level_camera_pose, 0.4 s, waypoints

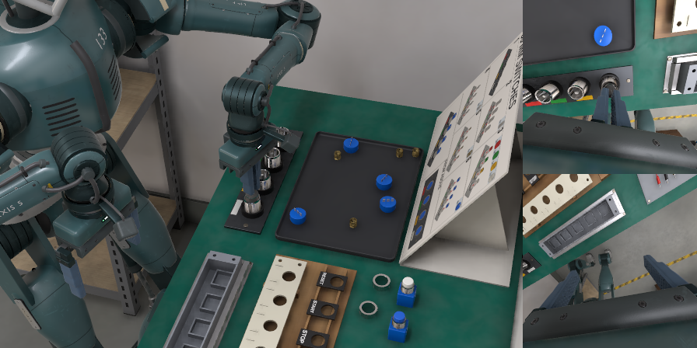R -270 954 839, 0 100 0, -57 0 -82, 110. L -68 1120 1162, 1 100 0, -61 0 -79, 7. Base. Camera 1195, -3 68 73, 100 4 0
R433739460500600500443500418110 L483780541501600500439500421007 B500500500

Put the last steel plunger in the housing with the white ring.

L483782541501600500439500421007
